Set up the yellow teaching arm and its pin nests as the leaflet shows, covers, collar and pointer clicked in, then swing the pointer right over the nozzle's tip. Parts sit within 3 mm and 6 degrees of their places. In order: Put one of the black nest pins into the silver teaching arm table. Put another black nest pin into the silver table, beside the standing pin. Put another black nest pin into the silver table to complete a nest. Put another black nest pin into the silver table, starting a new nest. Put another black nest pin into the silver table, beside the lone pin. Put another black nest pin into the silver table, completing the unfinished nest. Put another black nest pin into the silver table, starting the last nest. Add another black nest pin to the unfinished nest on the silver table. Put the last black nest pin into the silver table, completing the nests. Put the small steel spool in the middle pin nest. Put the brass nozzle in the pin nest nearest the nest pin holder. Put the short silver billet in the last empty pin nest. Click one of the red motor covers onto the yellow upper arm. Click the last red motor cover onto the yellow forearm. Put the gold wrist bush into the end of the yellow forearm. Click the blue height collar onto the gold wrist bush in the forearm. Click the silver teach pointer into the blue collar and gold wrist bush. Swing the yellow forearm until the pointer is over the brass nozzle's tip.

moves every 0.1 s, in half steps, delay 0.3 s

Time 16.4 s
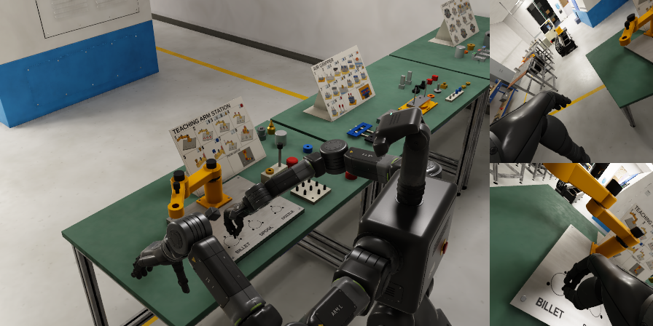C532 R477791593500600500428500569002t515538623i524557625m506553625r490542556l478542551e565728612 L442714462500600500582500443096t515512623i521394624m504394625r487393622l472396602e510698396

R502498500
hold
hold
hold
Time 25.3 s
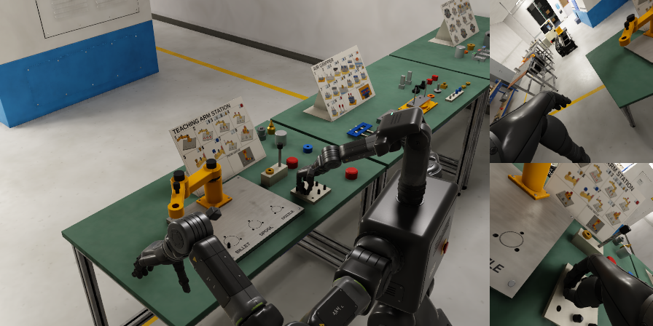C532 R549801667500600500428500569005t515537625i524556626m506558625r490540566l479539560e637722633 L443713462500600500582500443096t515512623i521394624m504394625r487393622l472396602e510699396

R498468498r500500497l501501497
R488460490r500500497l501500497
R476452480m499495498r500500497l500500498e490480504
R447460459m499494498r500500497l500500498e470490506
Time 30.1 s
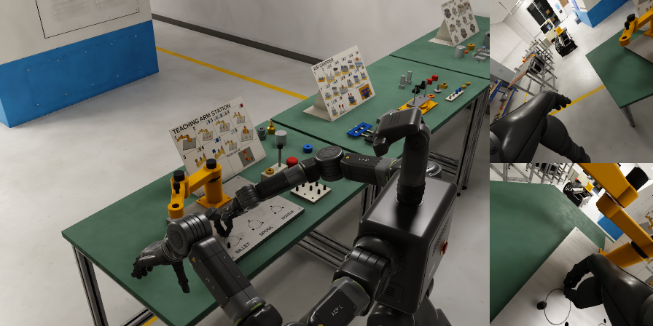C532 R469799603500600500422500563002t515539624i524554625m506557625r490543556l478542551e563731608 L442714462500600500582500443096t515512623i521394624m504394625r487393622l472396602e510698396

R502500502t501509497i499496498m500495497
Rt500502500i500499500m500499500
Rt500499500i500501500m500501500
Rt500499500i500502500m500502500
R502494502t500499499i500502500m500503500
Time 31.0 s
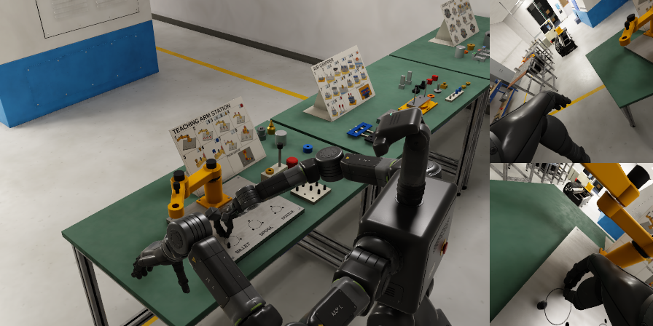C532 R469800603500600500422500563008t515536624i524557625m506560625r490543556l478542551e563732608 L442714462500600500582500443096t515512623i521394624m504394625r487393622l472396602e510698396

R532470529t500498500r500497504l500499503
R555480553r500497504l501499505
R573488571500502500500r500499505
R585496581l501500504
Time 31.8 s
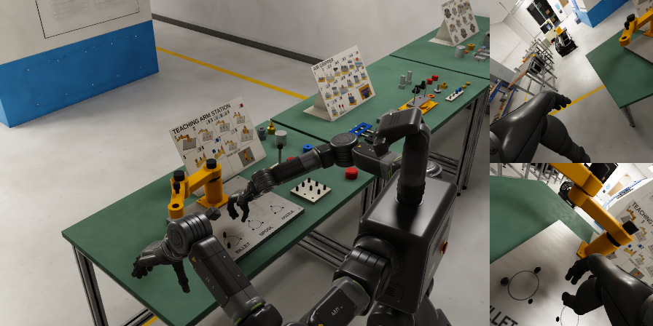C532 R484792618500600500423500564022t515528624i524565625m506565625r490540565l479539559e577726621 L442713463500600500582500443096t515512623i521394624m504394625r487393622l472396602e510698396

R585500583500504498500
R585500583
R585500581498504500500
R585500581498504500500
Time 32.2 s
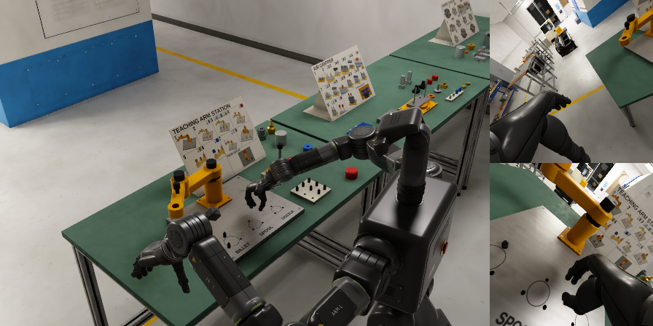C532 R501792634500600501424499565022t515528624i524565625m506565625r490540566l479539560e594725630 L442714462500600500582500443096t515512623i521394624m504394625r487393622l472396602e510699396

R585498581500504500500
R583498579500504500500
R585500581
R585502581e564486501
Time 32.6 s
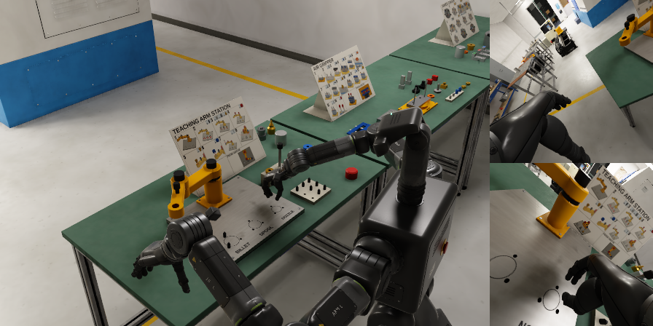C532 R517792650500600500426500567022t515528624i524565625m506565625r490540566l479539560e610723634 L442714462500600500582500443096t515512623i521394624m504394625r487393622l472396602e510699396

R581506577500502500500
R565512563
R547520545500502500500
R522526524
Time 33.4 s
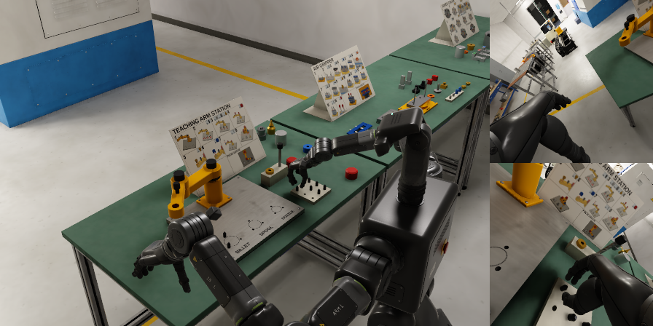C532 R542797674500600500428500569022t515528624i524565625m506565625r490540566l479539560e630721634 L443713462500600500582500443096t515512623i521394624m504394625r487393622l472396602e510699396

R500502500
hold
hold
hold
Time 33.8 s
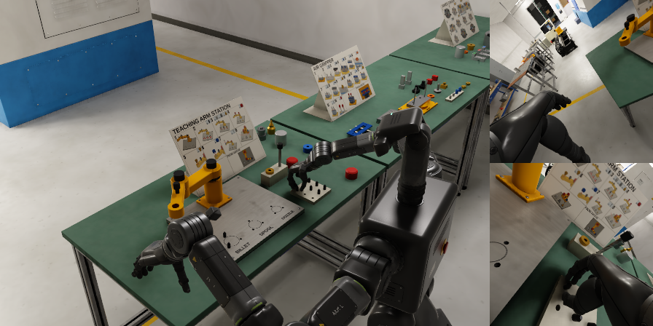C532 R542800674500600500428500569022t515528624i524565625m506565625r490540566l479539560e629723634 L443713462500600500582500443096t515512623i521394624m504394625r487393622l472396602e510699396

hold
hold
R498500500
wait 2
R502498500
hold
Rt500501500i500498500m500498500
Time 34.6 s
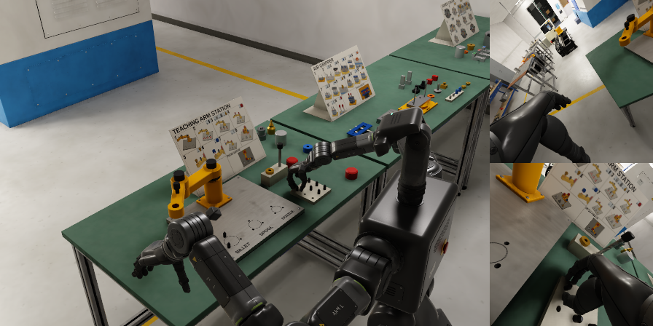C532 R542800674500600500428500569022t515528624i524565625m506565625r490540566l479539560e629723634 L443713462500600500582500443096t515512623i521394624m504394625r487393622l472396602e510699396

R500500500t500504500i500496500m500496500
R500502500i500496500
Ri500496500m500496500
Rt500503500i500496500m500496500
Ri500496500m500496500
Rt500503500i500495500m500496500
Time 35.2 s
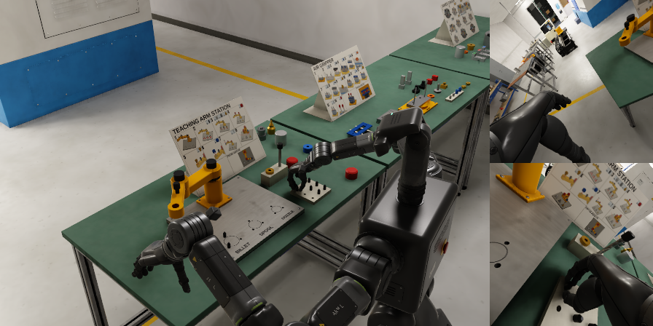C532 R542801674500600500428500569015t515532624i524562625m506562625r490540566l479539560e629723634 L443713462500600500582500443096t515512623i521394624m504394625r487393622l472396602e510699396

Rt500503500i500495500m500496500
Rt500503500i500495500m500496500
Rt500499500i500499500m501500500
R502498500t500505498i499498498m500498498r500500499l500500499
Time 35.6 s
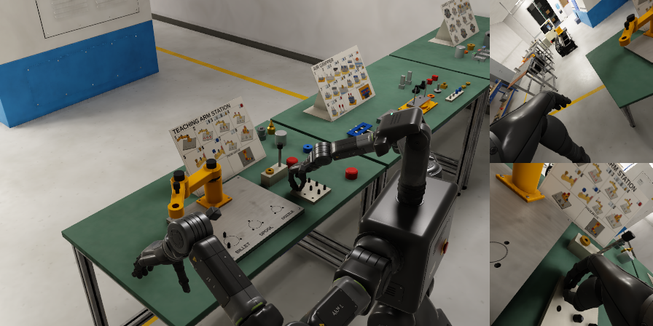C532 R542801674500600500428500569007t515535624i524556625m506557625r490540566l479539560e629723634 L443713462500600500582500443096t515512623i521394624m504394625r487393622l472396602e510699396

R502494500t501512496i498495497m499495497r500500497l500500497
R502486500t501515495i498494498m499493497
R500476500r500500497l501500497
R498468498i499493497r500500497l501501498
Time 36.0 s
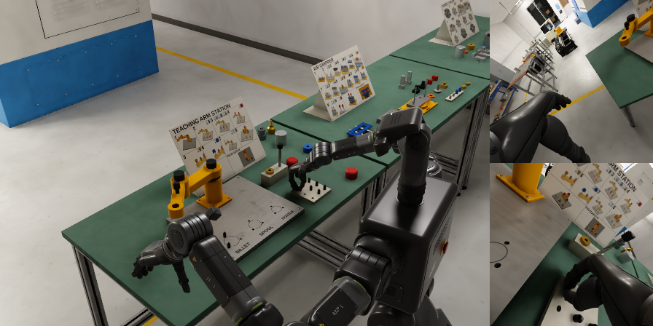C532 R542801674500600500428500569005t515535624i524555625m507556625r490540565l479539559e629723634 L443713462500600500582500443096t515512623i521394624m504394625r487393622l472396602e510699396

R490458488r500500497l501501498
R480452472r500500497l500500498
R459460447i498494498r500500497l500500498
R441476423
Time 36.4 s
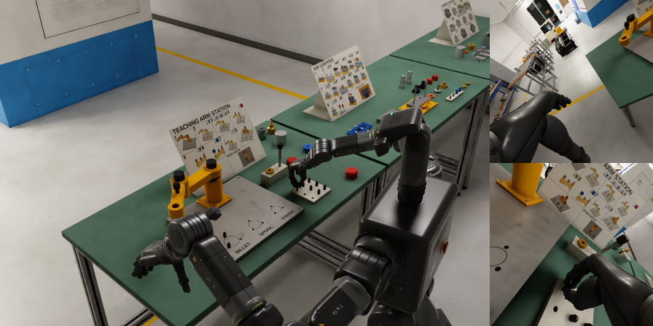C532 R541796673500600500428500569003t515537623i524554625m506555625r490540561l479540555e630722634 L443713462500600500582500443096t515512623i521394624m504394625r487393622l472396602e510699396

R427492409r500501498l500501498e444500503
R424500405
R424506405
R426508405r499501499l500501499
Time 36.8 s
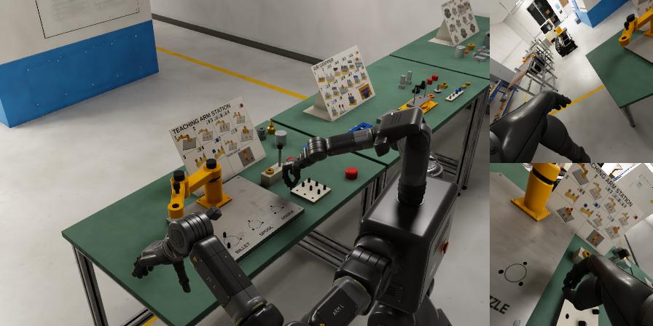C532 R532789662500600500428500569002t515537623i524554625m506556625r490540558l479540553e627720635 L443713462500600500582500443096t515512623i521394624m504394625r487393622l472396602e510699396

R424506405
R426504405
R426506405r500501499
R426506405m500492497
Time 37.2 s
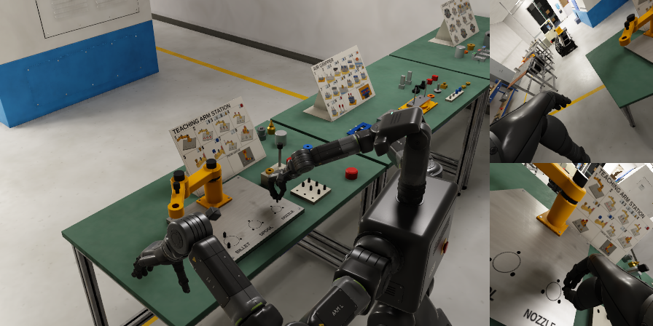C532 R517791643500600500428500569002t515537623i524554625m506556625r490541557l478541552e614722635 L443714462500600500582500443096t515512623i521394624m504394625r487393622l472396602e510699396

R427506407
R427504407e405508461
R429504407
R433502411
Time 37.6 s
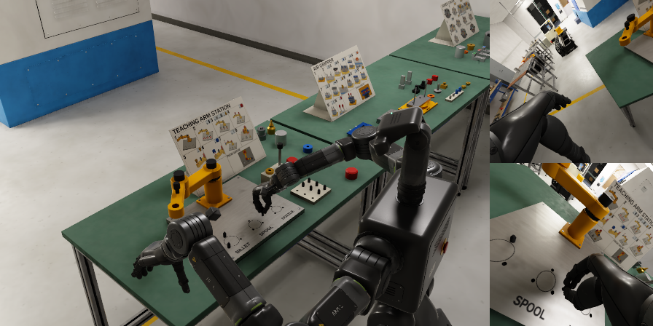C532 R502792624500600500428500569002t515537623i524554625m506555625r490542556l478542551e597725631 L442714462500600500582500443096t515512623i521394624m504394625r487393622l472396602e510699396

R443504425
R457502445
R477500468
R490498484
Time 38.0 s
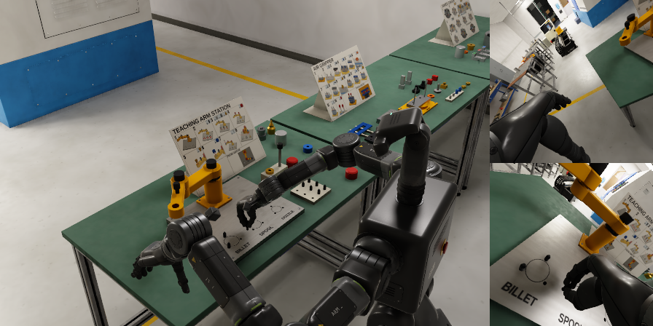C532 R488793606500600500428500569002t515537623i524554625m506555625r490542556l478542551e579727623 L442714462500600500582500443096t515512623i521394624m504394625r487393622l472396602e510699396

hold
hold
hold
hold
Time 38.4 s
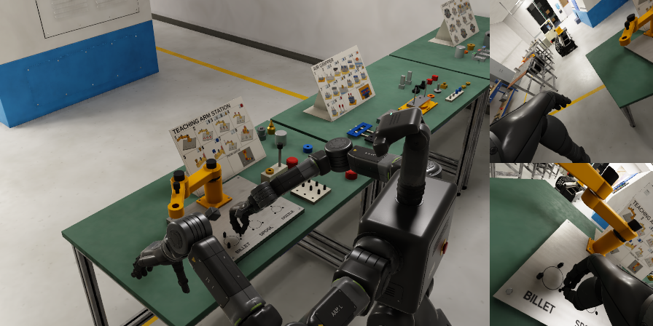C532 R483794600500600500428500569002t515537623i524554625m506555625r490542556l478542551e571728617 L442714462500600500582500443096t515512623i521394624m504394625r487393622l472396602e510698396

Rm499492495r500501500
hold
R504498500
hold
R504498502
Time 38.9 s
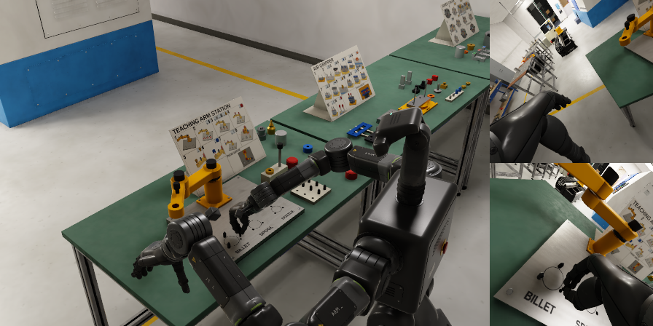C532 R483794600500600500428500569002t515537623i524554625m506555625r490543556l478542551e571728617 L442714462500600500582500443096t515512623i521394624m504394625r487393622l472396602e510698396

hold
hold
hold
R502500500
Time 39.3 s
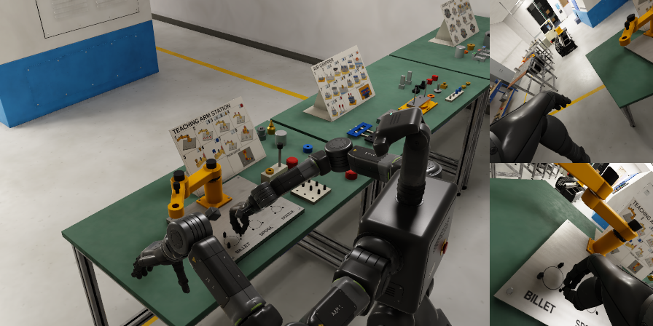C532 R483794600500600500428500569002t515537623i524554625m506555625r490543556l478542551e571728617 L442714462500600500582500443096t515512623i521394624m504394625r487393622l472396602e510698396

R502504498
R504508498
R504510498
R504510500
R502512500
R502512502
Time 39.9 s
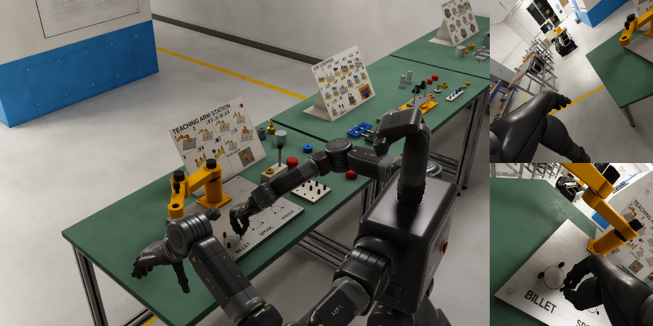C532 R483795600500600500428500569002t515537623i524554625m506555625r490543556l478542551e571729617 L442714462500600500582500443096t515512623i521394624m504394625r487393622l472396602e510698396

R502512500
R502510500
R502510500
R502508502
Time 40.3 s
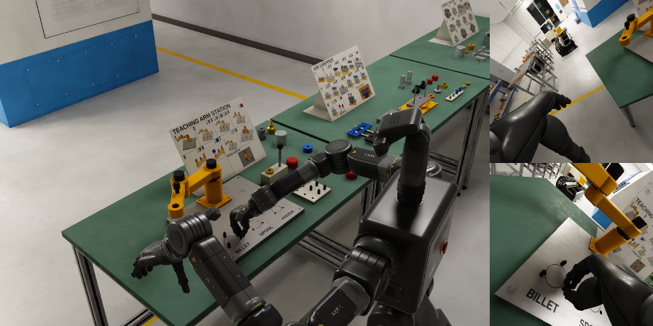C532 R483797600500600500428500569002t515537623i524554625m506555625r490543556l478542551e571730617 L442714462500600500582500443096t515512623i521394624m504394625r487393622l472396602e510698396

hold
hold
R504500500t500511496i499495498
R502502502t500505498i500498499m500497498
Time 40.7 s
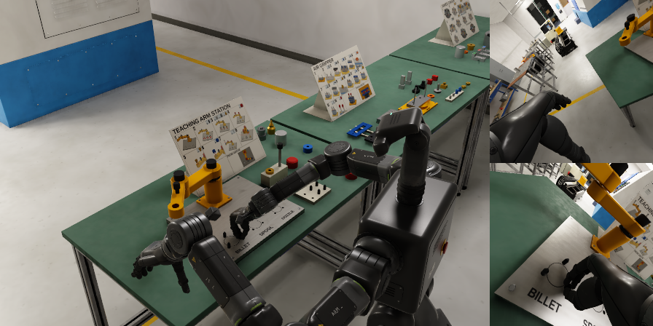C532 R483800600500600500428500569002t515537623i524554625m506555625r490543556l478542551e571731616 L442714462500600500582500443096t515512623i521394624m504394625r487393622l472396602e510698396

Rt500499500i500501500m500501500
R502500502t500499500
R504494500t500499500i500502500m500502500
R504486500t500498500i500502500m500503500
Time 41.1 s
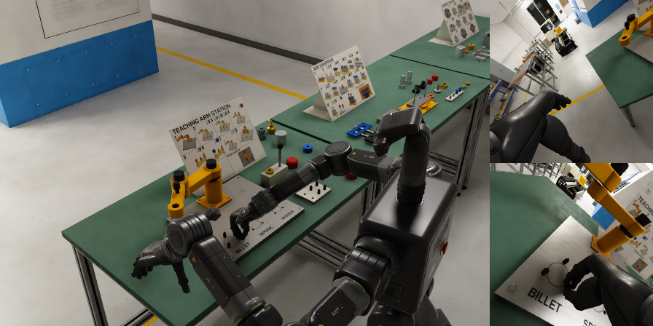C532 R483800600500600500428500569003t515537623i524554625m506555624r490543556l478542551e571731616 L442714462500600500582500443096t515512623i521394624m504394625r487393622l472396602e510698396

R502472500t500496500i500504500m500504500
R504464504t500494500i500509500m500508500r500499502l500499501
R516464514m500506501r500498506l501498505
R536472529t500497501r500499504l500499504
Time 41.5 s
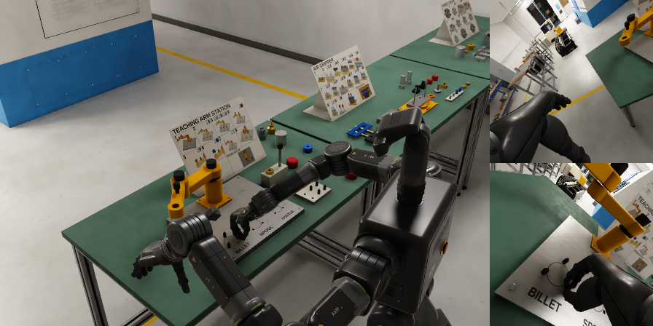C532 R483799600500600500428500569008t515534624i524556625m506557624r490543556l478542551e571731616 L442714462500600500582500443096t515512623i521394624m504394625r487393622l472396602e510698396

R561480551l500499503
R581488567m501501500r500500502l500500502
R591496575 L504496502500500500500
R593498577r500500502l500500502
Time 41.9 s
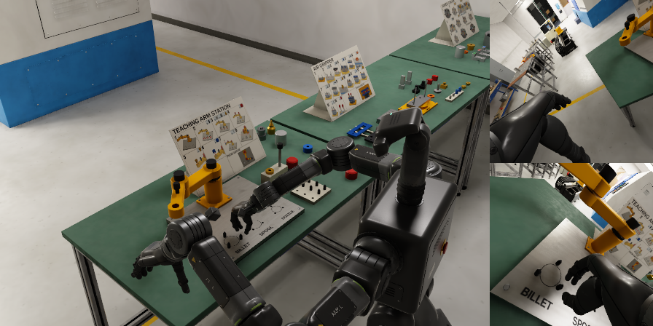C532 R486793602500600500428500569021t515529624i524565625m506565625r490541561l479540555e574728620 L442714462500600500582500443096t515512623i521394624m504394625r487393622l472396602e510698396

R591498577r500500502
R591498579r500500502l500500502
R591498577r500500502
R593500577l501500501
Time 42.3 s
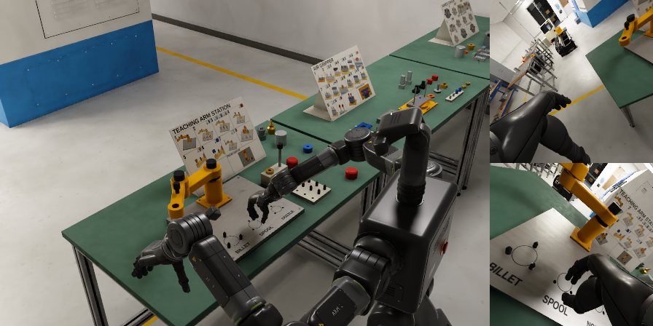C532 R503792616500600500428500569022t515528625i524565625m507565625r490541563l478540557e592725629 L443713463500600500582500443096t515512623i521394624m504394625r487393622l472396602e510698396

R595500579r500499501
R593500579l501499501
R593500579r500499501
R593502577
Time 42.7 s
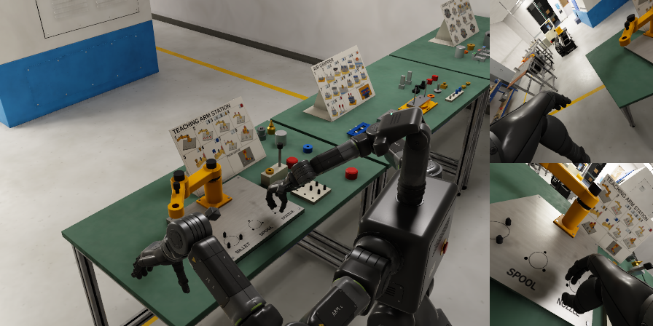C532 R520792631500600500428500569022t515528625i524565625m507565625r490541565l478540559e613723634 L442714462500600500582500443096t515512623i521394624m504394625r487393622l472396602e510699396

R591500577
R589500577
R589500579
R585506573
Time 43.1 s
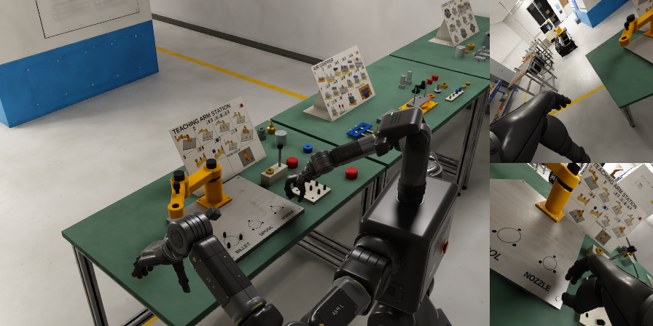C532 R539792646500600500428500569022t515528625i524565625m507565625r490540566l479539560e633720634 L443713462500600500582500443096t515512623i521394624m504394625r487393622l472396602e510699396

R571512561
R551520543
R526526524
R510530510
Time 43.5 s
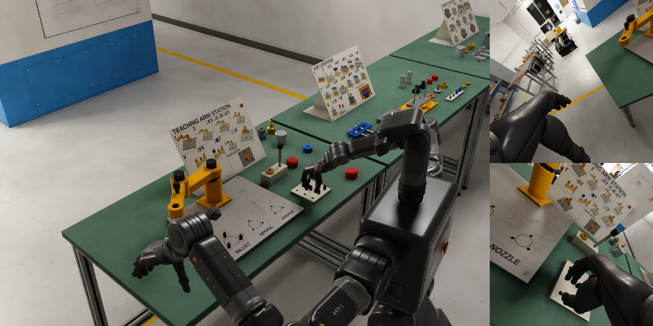C532 R556792661500600500428500569022t515528625i524565625m507565625r490540566l479539560e647718631 L443713462500600500582500443096t515512623i521394624m504394625r487393622l472396602e510699396

R500526500
R500520500
R498508500
hold
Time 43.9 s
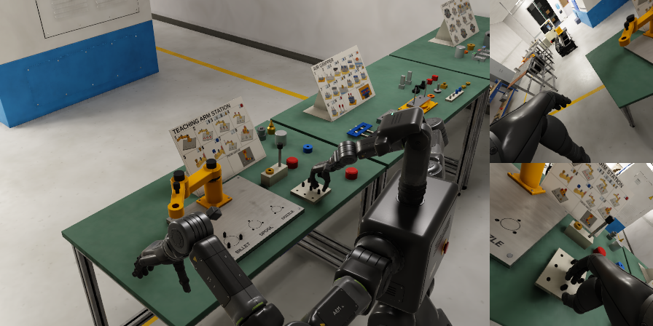C532 R563797667500600500428500569022t515528625i524565625m507565625r490540566l479539560e651718630 L443713462500600500582500443096t515512623i521394624m504394625r487393622l472396602e510699396

hold
R500500500
hold
Rt500506500i500496501m500495500
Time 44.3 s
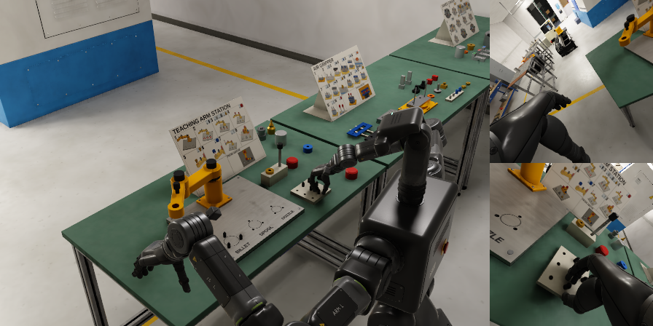C532 R563800667500600500428500569022t515528625i524565625m507565625r490540566l479539560e650719630 L443713462500600500582500443096t515512623i521394624m504394625r487393622l472396602e510698396

R500502500
Rt500506500i500495500m500495500
Rt500505500i500493500m500495500
Rt500505500i500494500m500495500
Rt500505500i499494500m500495500
Rt500502499i499497499m500499500
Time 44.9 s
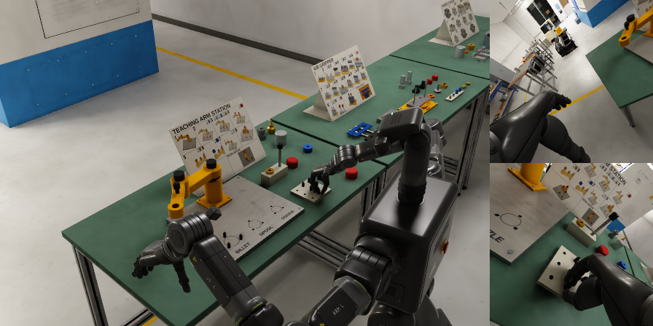C532 R563800667500600500428500569012t515534625i524561626m507561625r490540566l479539560e650719630 L443713462500600500582500443096t515512623i521394624m504394625r487393622l472396602e510698396

R500500500t501507497i499495498m499497498r500500499l500500499
R500498500t501514495i498493497m499495497r500500497l500500497
R500492500t502517494i498491497m499493497l501500497
R500480500m500494497r500500497
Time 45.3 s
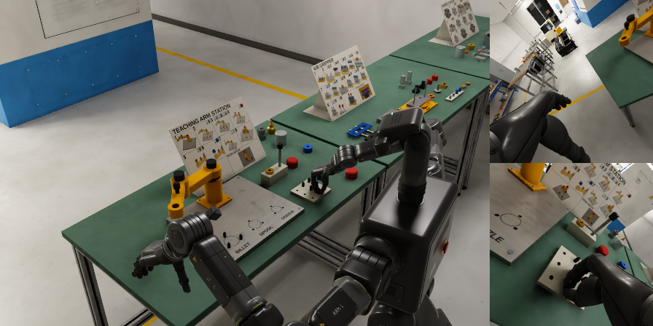C532 R563800667500600500428500569005t515536625i524557626m507557626r490540566l479539560e650719630 L443713462500600500582500443096t515512623i521394624m504394625r487393622l472396602e510698396

R500472500m500493497r500500497l501501497
R494462496r500500497
R484454488r500500497l500500498
R464456473r500500497l500500498e486490506
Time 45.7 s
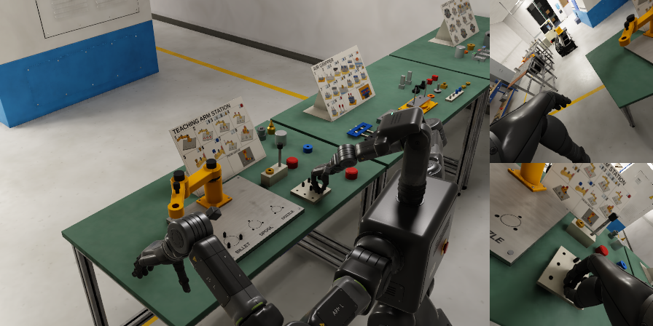C532 R563799667500600500428500569002t515539624i524556626m506556625r490540563l479539557e650719630 L443713462500600500582500443096t515512623i521394624m504394625r487393622l472396602e510698396

R439468453e466496513
R421484439e444500519
R413498431r499501498l500501498
R409502429
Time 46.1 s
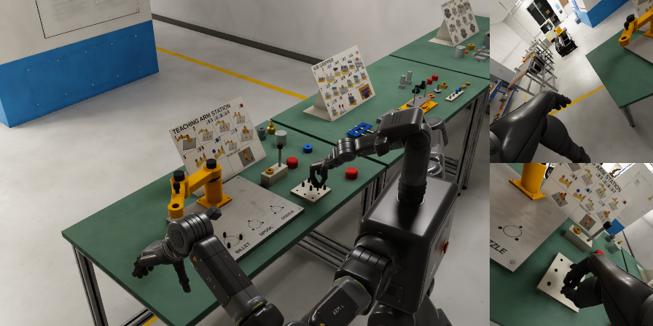C532 R560791665500600500428500570002t515539624i524556626m506556625r491540560l479539554e650717630 L443713462500600500582500443096t515512623i521394624m504394625r487393622l472396602e510698396

R409506427
R411506429i498491496r500502499l500501499
R411506429
R413506431
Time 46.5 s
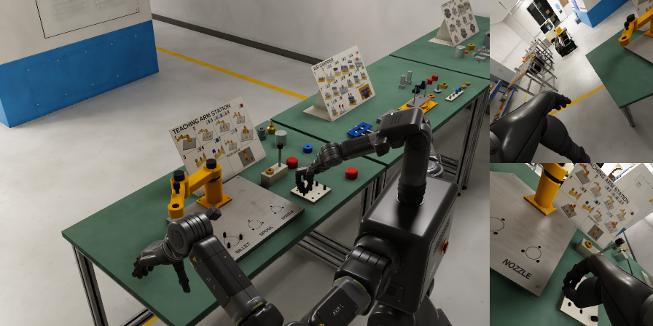C532 R544790652500600500428500569002t515539624i524556626m506556625r490541557l479540552e638718633 L443713462500600500582500443096t515512623i521394624m504394625r487393622l472396602e510699396

R413506429e402510496
R411506429
R411504429
R413506429
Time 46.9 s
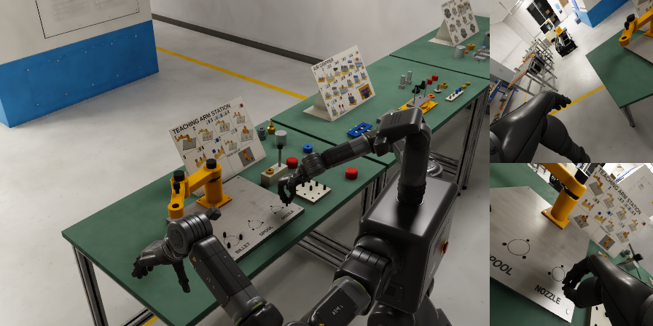C532 R526791638500600500428500569002t515539624i524556625m506556625r490542556l478541551e620722635 L443713462500600500582500443096t515512623i521394624m504394625r487393622l472396602e510698396

R415504429
R425504439
R441502453
R464502471
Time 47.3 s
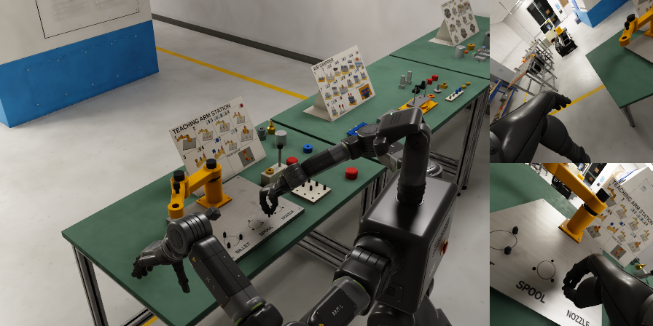C532 R508793624500600500428500569002t515539624i524556625m506556625r490542556l478541551e599724632 L442713462500600500582500443096t515512623i521394624m504394625r487393622l472396602e510698396

R482500484
hold
R500498500
hold
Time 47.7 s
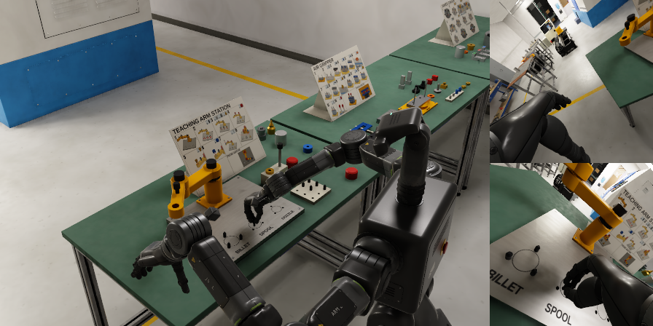C532 R495794614500600500428500569002t515539624i524556625m506556625r490542556l478541551e585727626 L442714462500600500582500443096t515512623i521394624m504394625r487393622l472396602e510698396

hold
hold
R504500498
R504504498
R506508498
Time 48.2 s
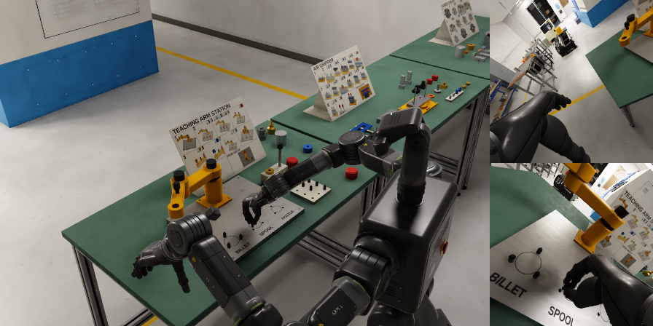C532 R495794613500600500428500569002t515539624i524556625m506556625r490542556l478541551e584727626 L442713462500600500582500443096t515512623i521394624m504394625r487393622l472396602e510698396

R504510500
R504510500
R502510500
R502510500
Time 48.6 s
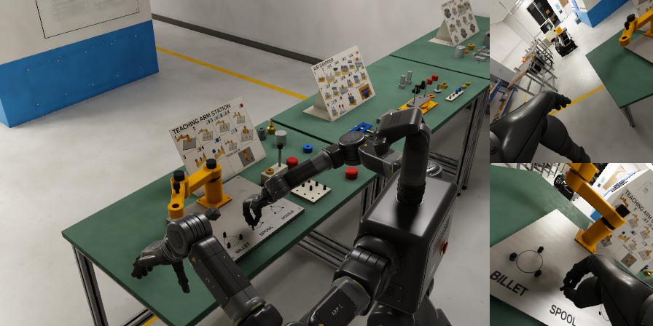C532 R495795612500600500428500569002t515539624i524556625m506556625r490542556l478541551e584727625 L442713462500600500582500443096t515512623i521394624m504394625r487393622l472396602e510698396

R502512500
R502512500
R502512500
R502508502
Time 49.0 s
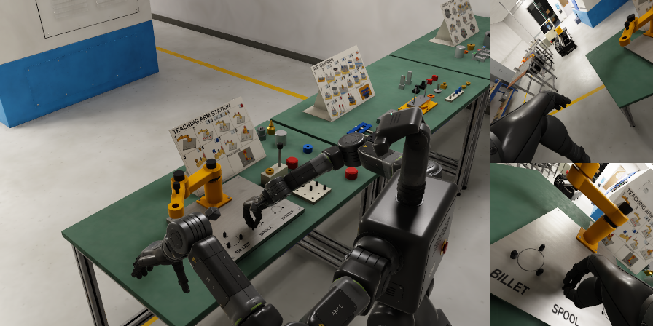C532 R495797612500600500428500569002t515539624i524556625m506556625r490542556l478541551e584729625 L442713462500600500582500443096t515512623i521394624m504394625r487393622l472396602e510698396

hold
R502500502
hold
hold
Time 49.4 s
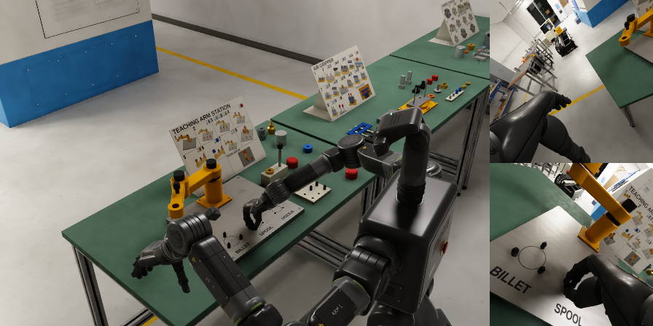C532 R495800612500600500428500569002t515539624i524555625m506556625r490542556l478541551e584730625 L442713462500600500582500443096t515512623i521394624m504394625r487393622l472396602e510698396

Rt501509497i498494498m500496498
R502502502t500502500i500499500m500499500
Rt500499500i500501500m500501500
Rt500499500i500501500m500502500
R502494500t500499500i500502500m500503500
R502486500t500498500i500503500m500503500
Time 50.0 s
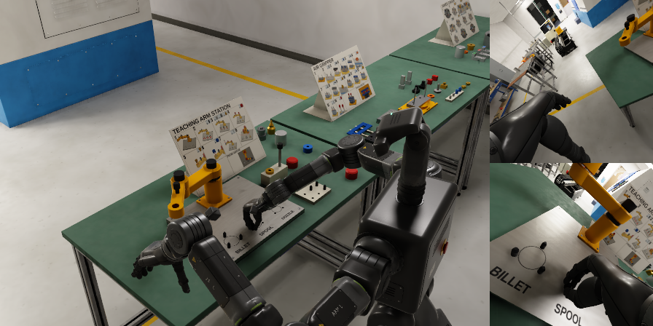C532 R495800612500600500428500569003t515538624i524556626m506556625r490542556l478541551e584730625 L442713462500600500582500443096t515512623i521394624m504394625r487393622l472396602e510698396

R502472500t500493499i500507499m500507500r500499502l500499501
R504464504t500493500i499507500r500497503l501497503
R514464514r500499506l500498505
R530472528r500499504
